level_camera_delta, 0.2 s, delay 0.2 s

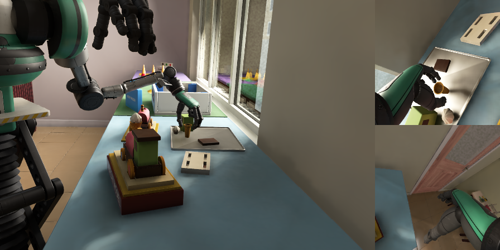R -101 4 460, 0 100 0, 78 0 -62, 96, tips 15 -12 123, 21 106 124, 4 106 125, -13 107 122, -28 104 102. L 16 322 1156, -1 100 0, -91 -1 41, 46, tips 15 -17 124, 24 -77 125, 6 -77 125, -10 -40 66, -22 -39 59. Base. Camera 1198, 1 27 96, 100 -5 0

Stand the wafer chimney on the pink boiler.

R500500500 L501507500500500500494t500494500i500505500m500505500r500500500l500500499 B500500500
